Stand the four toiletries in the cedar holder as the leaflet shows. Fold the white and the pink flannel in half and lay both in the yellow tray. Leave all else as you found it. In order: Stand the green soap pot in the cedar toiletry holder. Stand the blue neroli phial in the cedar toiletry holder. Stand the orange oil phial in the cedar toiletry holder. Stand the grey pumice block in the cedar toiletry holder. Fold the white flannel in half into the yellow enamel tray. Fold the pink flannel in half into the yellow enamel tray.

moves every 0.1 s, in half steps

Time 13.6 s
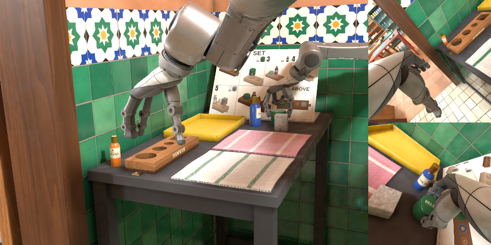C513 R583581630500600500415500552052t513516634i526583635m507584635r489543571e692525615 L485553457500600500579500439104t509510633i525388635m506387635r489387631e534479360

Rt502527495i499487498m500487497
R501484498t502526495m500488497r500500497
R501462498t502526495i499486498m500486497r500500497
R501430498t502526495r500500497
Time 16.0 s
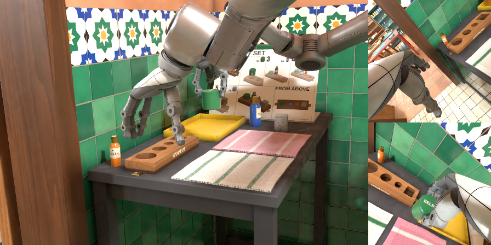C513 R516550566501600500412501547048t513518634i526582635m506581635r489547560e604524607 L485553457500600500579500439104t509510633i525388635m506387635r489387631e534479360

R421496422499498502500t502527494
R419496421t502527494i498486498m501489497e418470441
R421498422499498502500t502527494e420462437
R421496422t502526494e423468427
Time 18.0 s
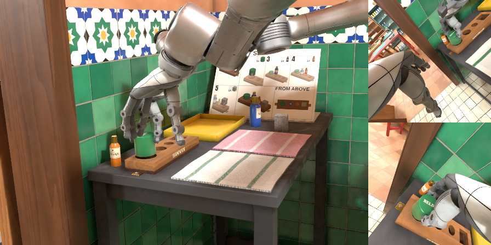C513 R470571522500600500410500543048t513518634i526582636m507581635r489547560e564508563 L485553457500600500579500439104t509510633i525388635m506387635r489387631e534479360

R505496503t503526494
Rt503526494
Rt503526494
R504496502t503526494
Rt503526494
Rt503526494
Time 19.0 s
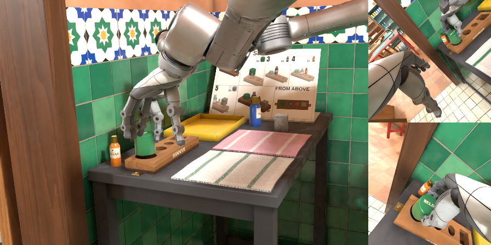C513 R470571524499600497410500543048t513518634i526582636m507581635r489547560e566509566 L485553457500600500579500439104t509510633i525388635m506387635r489387631e534479360

R504508502t503526494
R502510501t503526494
R503514499t503526494
R504518500t503526494
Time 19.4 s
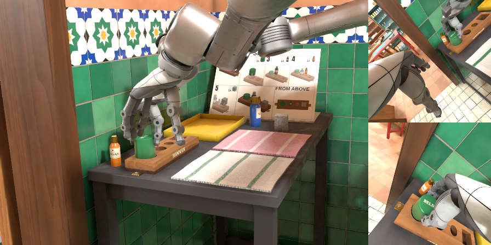C513 R470574524498600497410499543048t513518634i526582636m507581635r489547560e566510565 L485553457500600500579500439104t509510633i525388635m506387635r489387631e534479360

R504522502t503526494
R504522502t503526494i498486497
Rt503526494
R503502499t503526494
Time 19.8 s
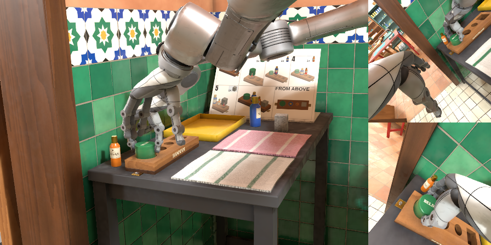C513 R470578524498600497410499543048t513518634i526582635m507581635r489547560e566512565 L485553457500600500579500439104t509510633i525388635m506387635r489387631e534479360

Rt503527495
Rt503527495
R504498502t502520497i499489499m500491498
Rt501507499i499496499m500497499
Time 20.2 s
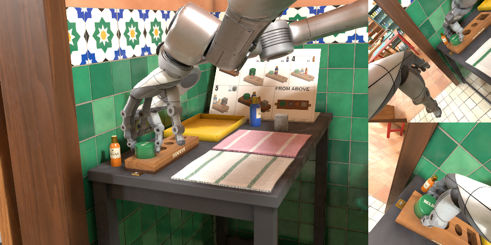C513 R470578524498600497410499543048t513517634i526582636m507581635r489547560e566512564 L485553457500600500579500439104t509510633i525388635m506387635r489387631e534479360

Rt500500499i500501500m500501500
hold
Rt500501500i500501500m500501500
Rt500500501i500501500m500501500
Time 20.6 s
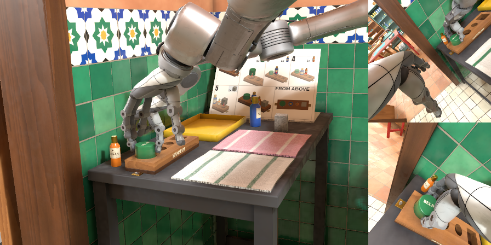C513 R470578524498600497410499543052t513515634i526584635m507583635r489547560e566512565 L485553457500600500579500439104t509510633i525388635m506387635r489387631e534479360

Rt500498500i500503500m500503500
Rt499495500i500506500m500507500r500499503
Ri500506500m500507500r500497507
Rr500497507
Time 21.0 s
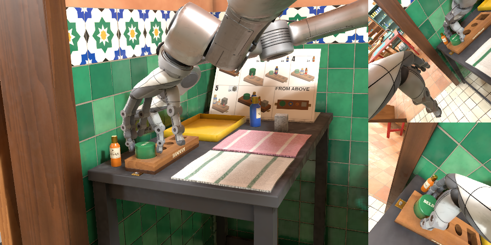C513 R470578524498600497410499543062t512511634i526589635m507589635r489545563e566512565 L485553457500600500579500439104t509510633i525388635m506387635r489387631e534479360

Rt500499500r500498507
Rt500501500
Rr500500503
R503496499
R503494499
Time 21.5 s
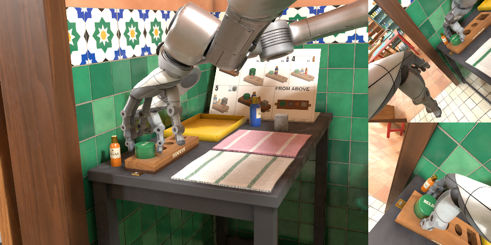C513 R470578524498600497410499543063t512511634i526591635m507591635r489543571e566512564 L485553457500600500579500439104t509510633i525388635m506387635r489387631e534479360

R504492502
R504488502
R504472502
R506454505
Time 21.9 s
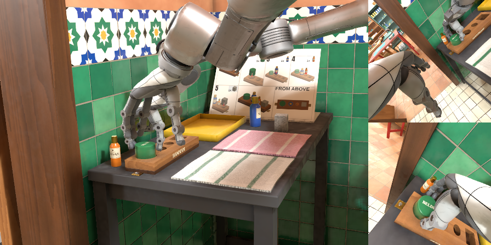C513 R470575524498600497410499543063t512511634i526591635m507591635r489544571e566511565 L485553457500600500579500439104t509510633i525388635m506387635r489387631e534479360

R525446526
R544448549e523486565
R563464570e538496584
R571482581e549500590
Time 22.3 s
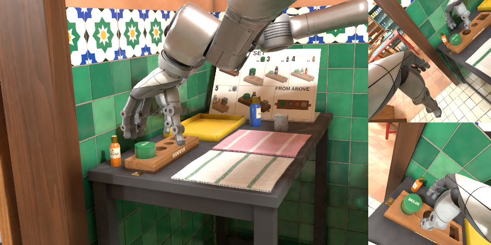C513 R478566532497600498410499543063t512511634i526591635m507591635r489544571e571507578 L485553457500600500579500439104t509510633i525388635m506387635r489387631e534479360

R576492585e554502588
R576492585e559500583
R577492586502500496500e566496583
R577492586e568494577
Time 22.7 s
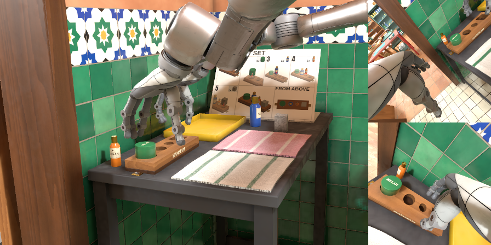C513 R490565547497600498410498543063t512511634i526591635m507591635r489544571e584507597 L485553457500600500579500439104t509510633i525388635m506387635r489387631e534479360

R577494586
R575492587
R575492587
R576492585499502497500
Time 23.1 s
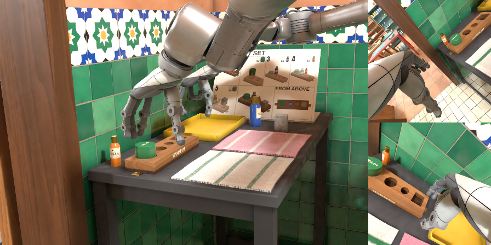C513 R507563566498600498410499543063t512511634i526591635m507591635r489544571e600504612 L485553457500600500579500439104t509510633i525388635m506387635r489387631e534479360

R577494586
R576492585501500498500
R576492585e592486544
R576490585
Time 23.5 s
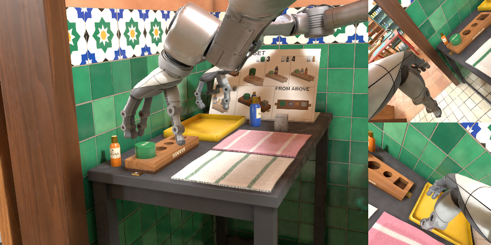C513 R522562584499600499410499544063t512511634i526591635m507591635r489544571e619500623 L485553457500600500579500439104t509510633i525388635m506387635r489387631e534479360

R576492585
R574492584
R575492583501500498500
R575492583
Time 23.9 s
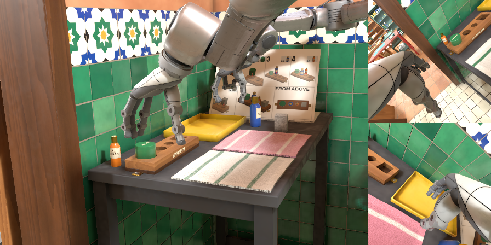C513 R537560601499600499410499544063t512511634i526591635m507591635r489544571e639495629 L485553457500600500579500439104t509510633i525388635m506387635r489387631e534479360

R575492583
R574492584
R574492584501502498500
R570492578
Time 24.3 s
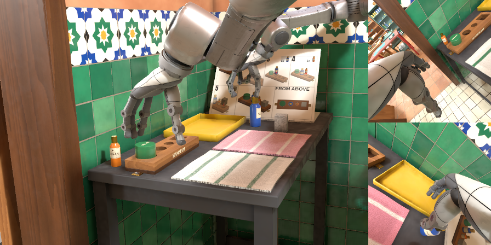C513 R552559618499600500410500544063t512511634i526591635m507591635r489544571e658487630 L485553457500600500579500439104t509510633i525388635m506387635r489387631e534479360

R558492563
R543494549
R528498530
R516498517
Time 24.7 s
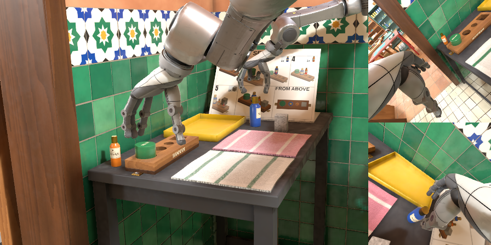C513 R562558629500600500410500544063t512511634i526591635m507591635r489544571e668482629 L485553457500600500579500439104t509510633i525388635m506387635r489387631e534479360

R509498509
hold
hold
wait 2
R502498496
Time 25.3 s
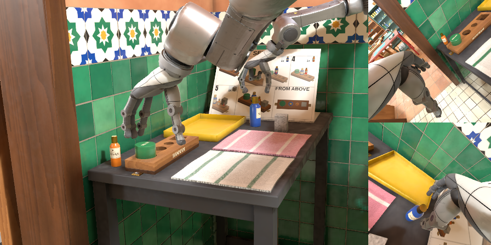C513 R563558630500600500410500544063t512511634i526591635m507591635r489544571e669482629 L485553457500600500579500439104t509510633i525388635m506387635r489387631e534479360

R500500496
R500500496
hold
hold
R500514500t500501500i500498500m500499500
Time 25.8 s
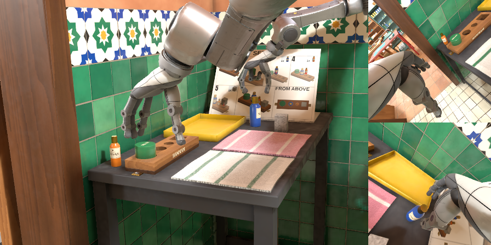C513 R562558630500600500410500544063t512511634i526591635m507591635r489544571e668482629 L485553457500600500579500439104t509510633i525388635m506387635r489387631e534479360

R497532501500498500500i499499500
R500546500t500508500i499496500m500496500r500500499
R500548500t500501500i500499500m500499500r500500501
R501548498502500501500t500502500i500499500m500498500
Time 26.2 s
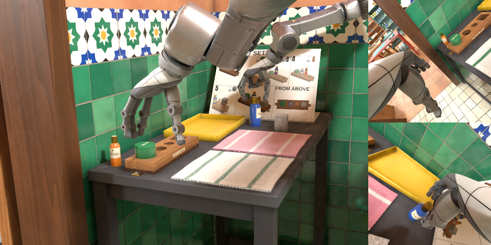C513 R562566630500600500410500543056t513516634i525588635m507588635r489544571e666486629 L485553457500600500579500439104t509510633i525388635m506387635r489387631e534479360

R503546499i500499500r500500501
R503542499
R503536499
R503520499
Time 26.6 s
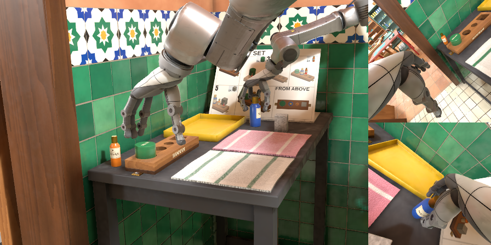C513 R562575630500600500410500544056t513515634i525587635m507587635r489544572e665491630 L485553457500600500579500439104t509510633i525388635m506387635r489387631e534479360

R501506498
hold
hold
Rt500501500i500498500m500498500
Rt501505500i500495500m500495500
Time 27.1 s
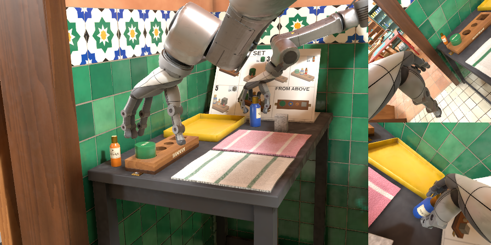C513 R562576630500600500410500544054t513516634i525586635m507586635r489544572e665492630 L485553457500600500579500439104t509510633i525388635m506387635r489387631e534479360

Ri500495500m500495500
Rt501504500i500495500m500495500
Rt501504500i500495500m500495500
Ri500495500m500495500
